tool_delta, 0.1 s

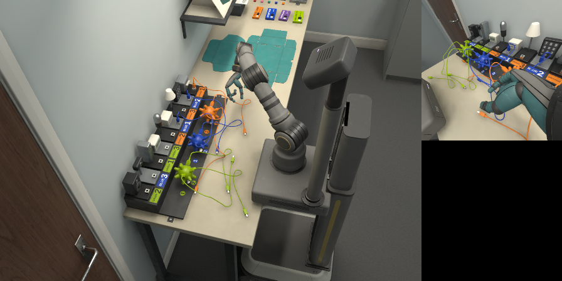R 30 1317 1336, 33 64 -70, -94 32 -15, 14, tips 12 21 105, 13 58 106, 5 37 63. Base. Camera 1491, -5 77 64, 100 7 0

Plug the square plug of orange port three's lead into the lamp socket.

R427506550476510484501t501499500i500501500m500500500 B500500500
